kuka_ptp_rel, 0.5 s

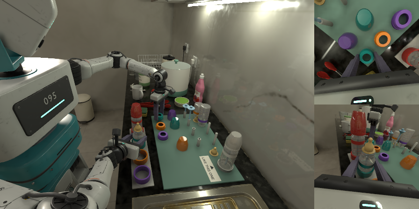R joints 85 9 -125 110 -31 -29 -64, 351 208 57, 21 91 -37, 98 -22 0, 55. L joints 81 76 -90 99 -93 82 -2, 425 438 33, 0 0 -100, -42 -91 0, 55. Torso joints 385. Base. Camera 498 -359 589, -9 86 -51, 99 12 3

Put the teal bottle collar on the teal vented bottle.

R: GRIP(44.8)
L: PTP_REL {A1 7.86, A2 0.47, A3 7.28, A4 3.28, A5 4.38, A6 13.98, A7 20.29}
L: GRIP(46.3)
